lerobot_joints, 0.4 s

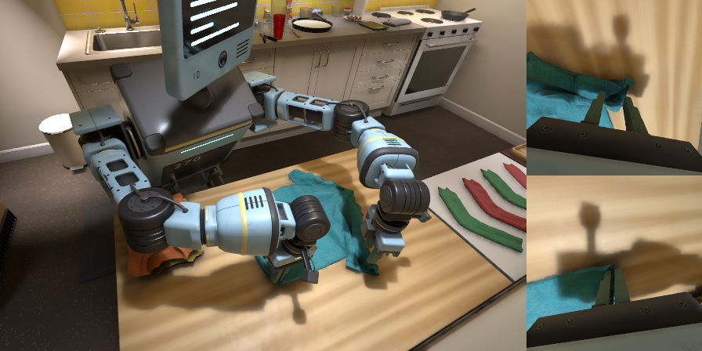R joints 132 2 -96 67 -86 102 -108, 570 -26 29, -4 -27 -96, -13 -95 27, 4. L joints 135 23 -98 59 100 -91 86, 666 200 61, 0 0 -100, 77 -63 0, 33. Torso joints 272. Base. Camera 782 -251 648, -58 45 -68, 58 81 4
{"right_j1.pos": 131.8, "right_j2.pos": 2.0, "right_j3.pos": -96.4, "right_j4.pos": 66.7, "right_j5.pos": -86.2, "right_j6.pos": 101.9, "right_j7.pos": -108.2, "right_grip.pos": 4, "left_j1.pos": 135.3, "left_j2.pos": 22.9, "left_j3.pos": -98.3, "left_j4.pos": 59.2, "left_j5.pos": 100.1, "left_j6.pos": -91.3, "left_j7.pos": 86.4, "left_grip.pos": 30, "t1.pos": 271.9, "forward.pos": 0.0, "left.pos": 0.0, "turn_left.pos": 0.0}

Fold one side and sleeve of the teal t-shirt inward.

{"right_j1.pos": 131.8, "right_j2.pos": 2.0, "right_j3.pos": -96.4, "right_j4.pos": 66.7, "right_j5.pos": -86.2, "right_j6.pos": 101.9, "right_j7.pos": -108.2, "right_grip.pos": 6, "left_j1.pos": 131.2, "left_j2.pos": 23.0, "left_j3.pos": -98.3, "left_j4.pos": 57.6, "left_j5.pos": 97.9, "left_j6.pos": -87.6, "left_j7.pos": 87.0, "left_grip.pos": 30, "t1.pos": 271.8, "forward.pos": 0.0, "left.pos": 0.0, "turn_left.pos": 0.0}
